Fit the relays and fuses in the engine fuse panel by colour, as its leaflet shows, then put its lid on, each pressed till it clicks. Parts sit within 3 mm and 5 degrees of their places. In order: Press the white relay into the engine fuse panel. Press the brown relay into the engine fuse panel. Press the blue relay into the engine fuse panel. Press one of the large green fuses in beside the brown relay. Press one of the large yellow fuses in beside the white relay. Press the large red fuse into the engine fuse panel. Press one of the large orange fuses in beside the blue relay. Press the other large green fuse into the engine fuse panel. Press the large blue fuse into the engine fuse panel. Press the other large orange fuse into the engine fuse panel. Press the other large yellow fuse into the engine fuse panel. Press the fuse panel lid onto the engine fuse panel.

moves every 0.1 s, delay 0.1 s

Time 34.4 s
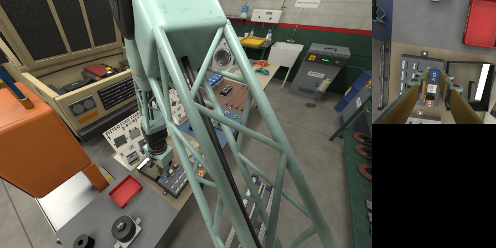C543 R468694357501600501419501559027e489499317

R500506501
hold
hold
hold
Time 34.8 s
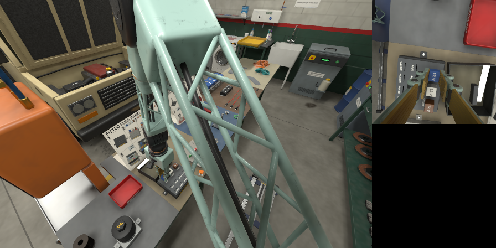C543 R467697357500600500419500559027e488502320

R501502500
R501503500
R500504500
R500504500
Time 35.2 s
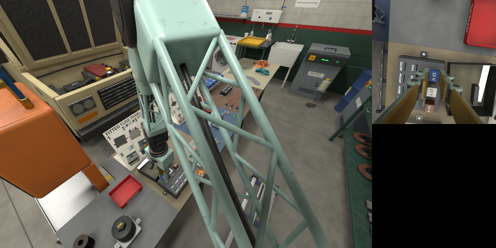C543 R468697357500600500419500559027e488503320

R500503500
R500502500
hold
hold
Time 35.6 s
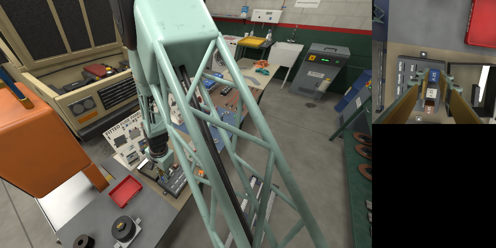C543 R468699357500600500419500559027e488504321

hold
R500504500
R500506500
R500508500
R500509499
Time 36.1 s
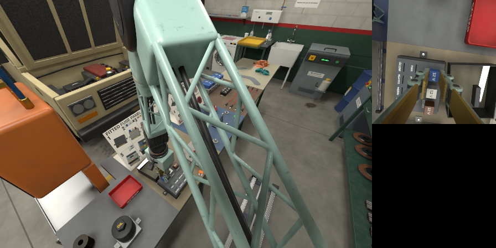C543 R468699357500600500419500559027e487504321

R500511499
R500511500
hold
hold
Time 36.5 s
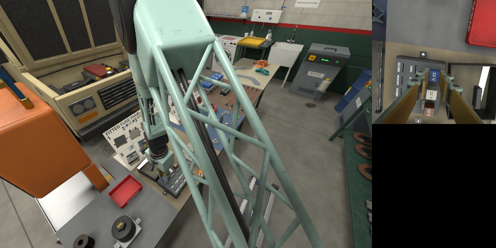C543 R468701358500600500419500559027e487506322

R500505499
R500502499
R500500499
R500498500
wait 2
R500498499500500500510
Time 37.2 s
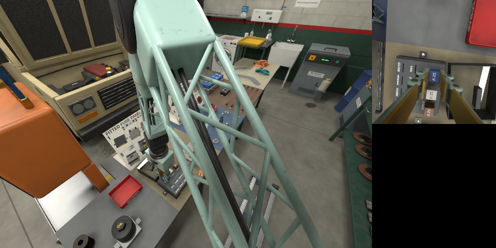C543 R468701357500600500419500559027e487505322

R500498499500500500508
hold
hold
R500500501
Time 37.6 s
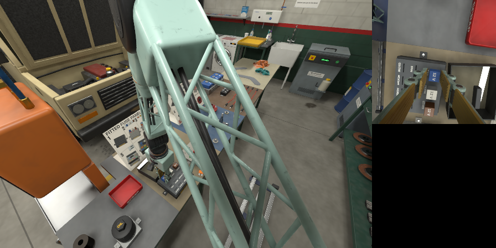C543 R468700357500600501419500559035e487505321

hold
hold
hold
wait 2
R501491500
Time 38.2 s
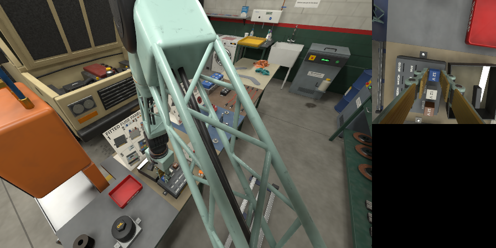C543 R468700357500600500419500559035e487505321

R503483503
R513478514
R525480528
R536486542
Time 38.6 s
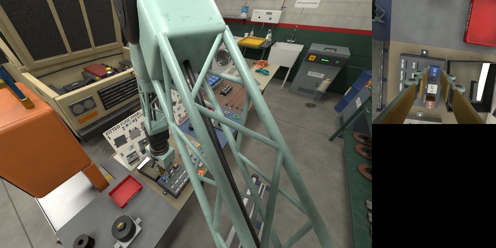C543 R470694360500600501419500559035e491500320

R543493549499500500486
R546502552
R546508551
R542513547
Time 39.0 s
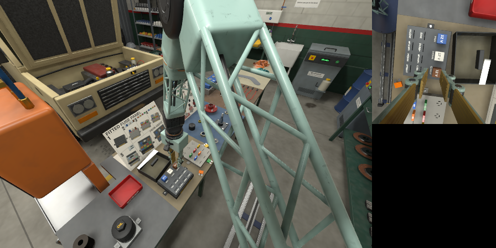C543 R487690380500600499419500559030e506502328

R537517542
R530517534
R523513526
R515510518
